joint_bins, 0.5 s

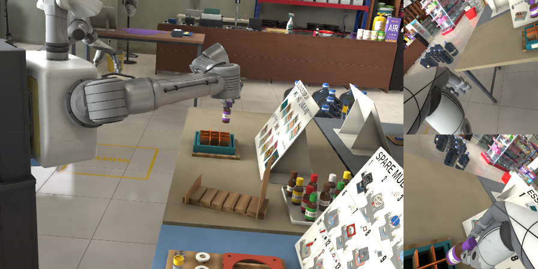R joints 93 23 -77 75 61 -73 70, 781 73 183, -1 -1 -100, 100 9 -1, 6, tips 16 36 134, 17 68 135, 7 49 67, -11 47 60. L joints 1 73 34 133 78 -97 33, 453 501 246, 0 0 -100, -100 0 0, 104, tips 9 10 133, 25 -112 135, 7 -113 135, -11 -113 131. Torso joints 632. Base. Camera -430 -1271 655, 60 74 -32, 79 -61 7

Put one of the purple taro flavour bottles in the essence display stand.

124 113 125 107 123 137 125 0 128 128 128 128 128 128 128 128 128 128 128 128 128 128 128 128 128 128 128 255 128 128 128 128 128 128 128 128 128 128 128 128 128 128 128 128
